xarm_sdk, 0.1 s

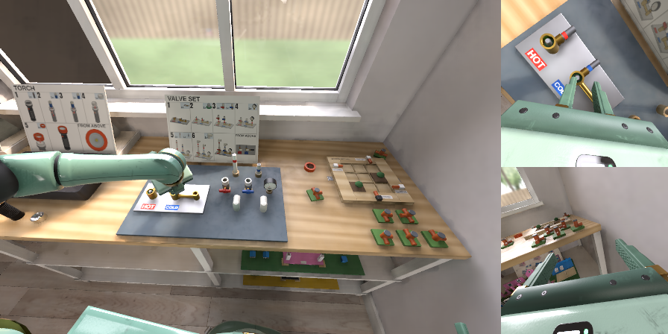R 237 -531 30, 98 -20 -7, -20 -98 -3, 110. L 487 350 85, 30 33 -90, 74 -67 0, 30. Camera 145 14 596, 69 12 -71, 18 -98 0
right.set_servo_cartesian([236.9, -531.0, 30.4, -153.7, -85.5, -38.0])
right.set_gripper_position(850)
left.set_servo_cartesian([486.5, 350.4, 84.5, 179.7, -26.5, 48.0])
left.set_gripper_position(228)

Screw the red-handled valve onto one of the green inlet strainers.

right.set_servo_cartesian([237.0, -531.0, 30.4, -153.7, -85.5, -38.0])
left.set_servo_cartesian([492.4, 331.1, 93.4, 180.0, -23.7, 73.9])
